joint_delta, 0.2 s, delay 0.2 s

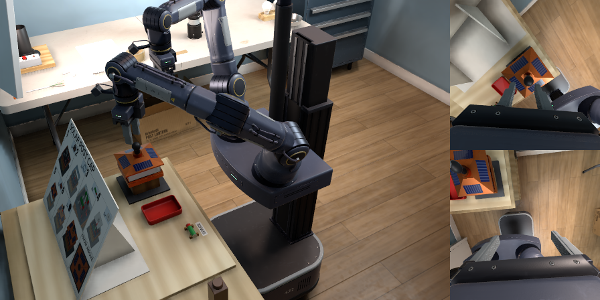R joints -23 1 10 96 -17 93 33, 330 -146 264, 0 0 -100, 0 -100 0, 110. L joints -5 47 56 62 -50 102 -172, 503 19 221, 2 -1 -100, -69 -72 -1, 40. Torso joints 420. Base. Camera 731 1054 978, -36 -69 -62, -88 47 -1

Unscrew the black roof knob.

R500500500500500500500500 L510519533514482510500500 B500500500
